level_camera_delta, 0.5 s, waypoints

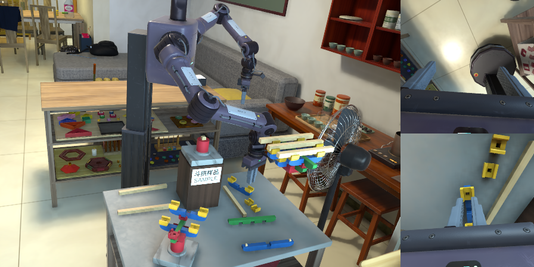R 298 775 1290, 0 100 0, -70 0 -71, 13. L 305 607 1888, 0 100 0, -14 0 -99, 110. Base. Camera 854, 4 41 91, 99 -10 0

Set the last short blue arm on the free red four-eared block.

R479516519500500500518 L499500500 B500500500
